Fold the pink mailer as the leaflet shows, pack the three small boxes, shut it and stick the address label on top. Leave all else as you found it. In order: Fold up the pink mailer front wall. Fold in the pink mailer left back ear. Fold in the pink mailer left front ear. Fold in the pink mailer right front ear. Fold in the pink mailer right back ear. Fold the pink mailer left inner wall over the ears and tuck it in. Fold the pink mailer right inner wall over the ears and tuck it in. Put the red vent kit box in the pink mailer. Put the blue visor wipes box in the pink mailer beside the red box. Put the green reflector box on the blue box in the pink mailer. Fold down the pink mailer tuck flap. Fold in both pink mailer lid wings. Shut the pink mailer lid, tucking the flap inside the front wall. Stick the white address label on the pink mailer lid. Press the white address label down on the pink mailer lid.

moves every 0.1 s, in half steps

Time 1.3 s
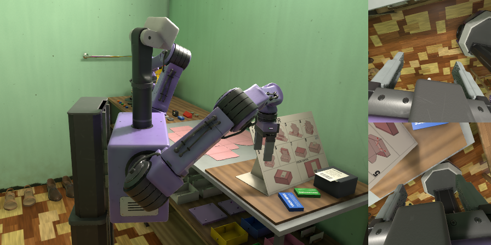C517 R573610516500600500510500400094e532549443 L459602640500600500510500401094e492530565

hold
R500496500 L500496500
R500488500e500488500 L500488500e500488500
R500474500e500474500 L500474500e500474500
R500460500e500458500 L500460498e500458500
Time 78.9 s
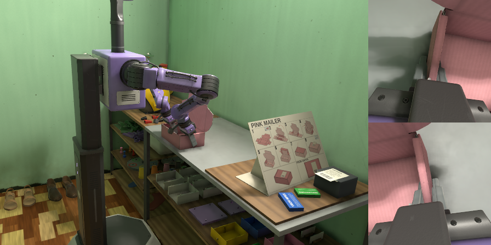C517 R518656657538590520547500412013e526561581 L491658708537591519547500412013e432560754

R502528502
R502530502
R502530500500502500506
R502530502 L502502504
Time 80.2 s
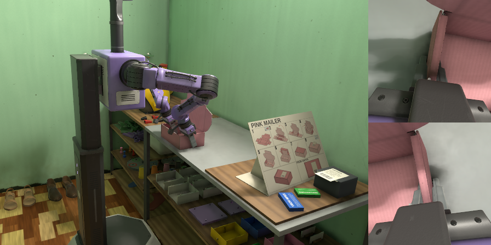C517 R518658657537591520547500412014e526562582 L491658708537591520548500412013e432560754

R504494502502500496490 L502492500
R502480502 L502480498504500496500
R502468502 L500470496
R504458500 L503462494
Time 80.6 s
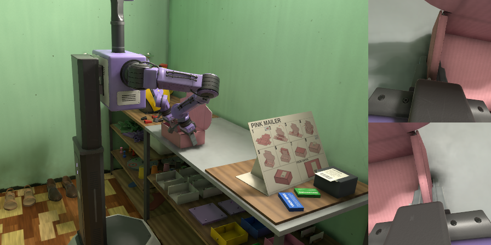C517 R518654657538590520548500412013e526560581 L491654708538590521548500412013e432559755

R508456497 L509458495500502500500e495480505
R516456496e501476476 L517458494
R520458496500504502500 L525458493498504500500
R523460493 L527460493
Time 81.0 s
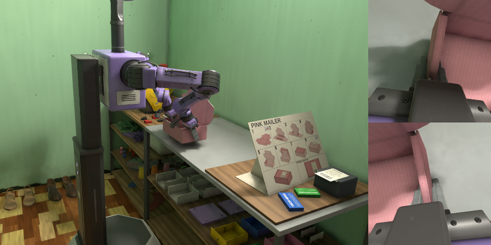C517 R521647656538590520547500412013e526556578 L494647707538590521547500412013e432555755

R523460493 L527460491500504498500
R516472496500502500500 L519472494
R508484499
hold
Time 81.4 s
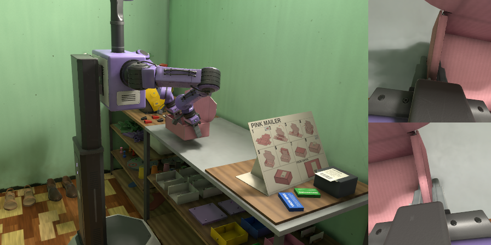C517 R523643655539590520546500411013e526552575 L497643706539590520547500412013e433552754

L500500498500502500500
hold
hold
L500500498
B500500504
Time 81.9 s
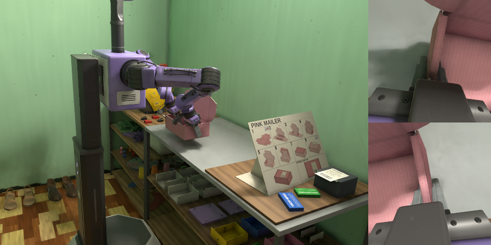C517 R523643655538590520546500411013e526552575 L497643706538590520547500412013e433552754

B500500510
B500500517
B500500524
L498500500 B500500530
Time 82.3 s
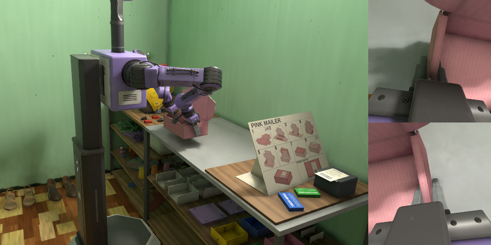C517 R522643661537590522551500414013e528552580 L493643711537590522551500414013e428552755

B500500537
R498500504 B500500543
B500500549
B500500554
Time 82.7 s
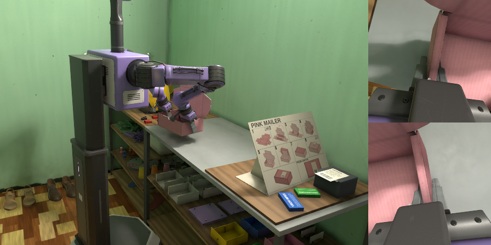C517 R517643676534590527562500421013e533552595 L481643721534590527562500422013e412552756

R498498502 B500500560
R498498502 B500500565
L498500498 B500500569
B500500573
